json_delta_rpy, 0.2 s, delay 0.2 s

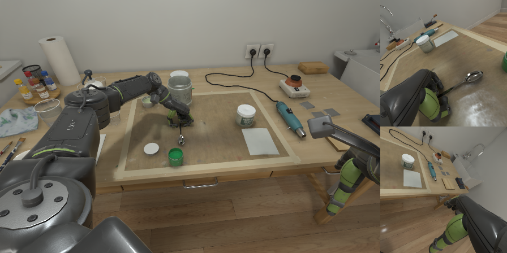R 422 -51 981, 0 0 -100, 100 0 0, 96, tips 15 -12 123, 21 106 124, 4 106 125, -13 107 122, -28 104 102. L 520 454 775, -15 -14 -98, -70 72 1, 9, tips 18 -30 105, 18 -64 107, 6 -43 74, -10 -40 66, -22 -39 60. Camera 86 54 1316, 58 47 -67, 63 -78 0

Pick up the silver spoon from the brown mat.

{"right": {"position": {"x": 0.3, "y": 0.2, "z": -0.1}}, "left": {"grip": 0.02, "index": {"index_x": 0.2, "index_y": 2.2, "index_z": 0.5}}}
